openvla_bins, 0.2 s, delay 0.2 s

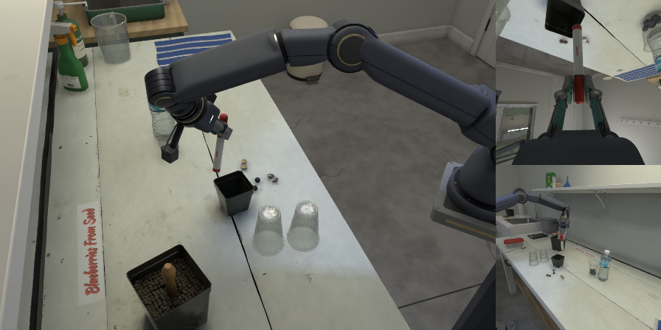R -59 -74 899, 35 22 91, -83 -38 41, 19. Camera 771, 0 -74 -67

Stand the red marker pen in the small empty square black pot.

133 139 130 145 129 115 0
